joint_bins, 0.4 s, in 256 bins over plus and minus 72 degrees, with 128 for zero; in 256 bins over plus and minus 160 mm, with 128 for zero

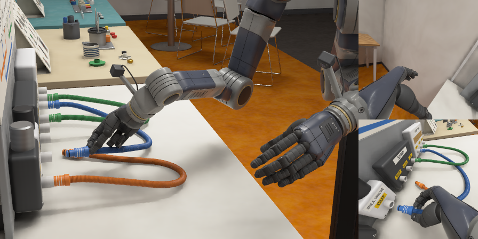R joints 0 23 -38 82 -29 -87 144, 569 -107 77, 69 20 -69, 3 -97 -25, 13, tips 15 31 126, 23 59 124, 8 59 127, -10 41 62, -21 39 57. L joints 67 -43 7 140 65 -61 -6, 311 314 208, 76 -33 -56, -47 -87 -13, 96, tips 15 12 123, 21 -106 124, 4 -106 125, -13 -107 122, -28 -104 102. Torso joints 674. Base. Camera 673 1168 609, -23 -91 -34, -97 24 0

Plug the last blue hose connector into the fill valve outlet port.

126 133 130 119 130 131 131 0 128 126 128 128 128 128 128 128 128 128 128 128 128 128 128 128 128 128 128 128 128 128 255 128 128 128 128 128 128 128 128 128 128 128 128 128 128 128 128 128 128 128
